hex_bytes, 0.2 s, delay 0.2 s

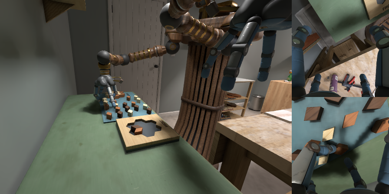R -256 307 853, 0 100 0, -83 0 -55, 39, tips 0 -29 179, 146 0 158, 0 29 179, -143 0 160. L 246 43 314, 0 100 0, -59 0 81, 195, tips 0 110 179, 110 0 179, 0 -110 179, -110 0 179. Base. Camera 377, 1 30 95, 100 -4 0

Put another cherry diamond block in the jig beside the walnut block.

7FB7FB890800800800CD4800800800800800800800800800800800800800800800800800800000800800800800800800800800800800800800800800800
